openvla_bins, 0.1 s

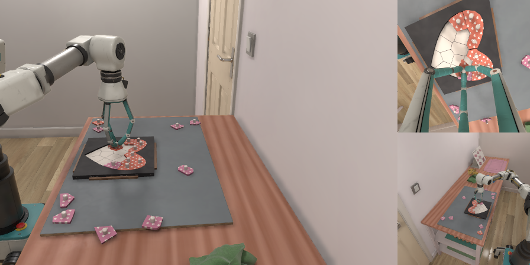R -263 32 999, -4 91 42, 74 31 -60, 7, tips 0 -10 198, 8 5 199, -9 5 199. Base. Camera 535, 4 -91 -42

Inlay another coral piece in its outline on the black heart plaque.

128 129 128 129 129 126 0 128 128 128 128 128 128 128 128 128 128 128 128
